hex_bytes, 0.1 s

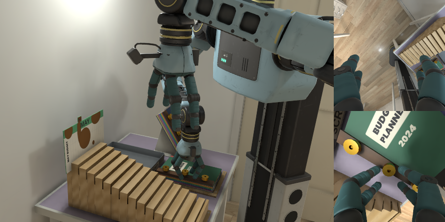R 106 600 1041, -1 100 0, 98 1 22, 33, tips 18 -25 131, 19 24 131, -19 25 131, -19 -25 131. L 21 220 620, 0 100 0, -40 0 92, 112, tips 19 66 131, 19 -66 131, -19 -66 131, -19 66 131. Base. Camera 663, 2 33 94, 100 -6 0

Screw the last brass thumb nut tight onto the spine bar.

80A82C8008127F6567B41800800800800800800800800800800800800800800800800800800000800800800800800800800800800800800800800800800
